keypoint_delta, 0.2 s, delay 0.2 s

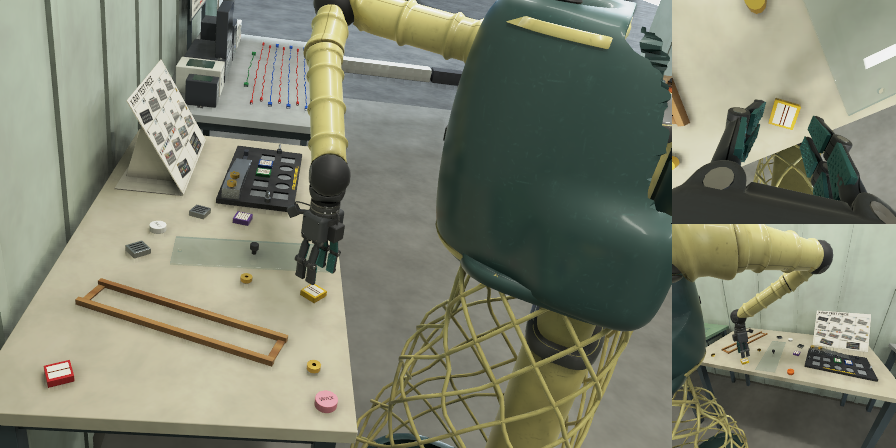R 57 759 1164, 0 100 0, 63 0 78, 58. Base. Camera 835, 6 48 87, 99 -13 0

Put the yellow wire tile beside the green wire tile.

R500505501 B500500500
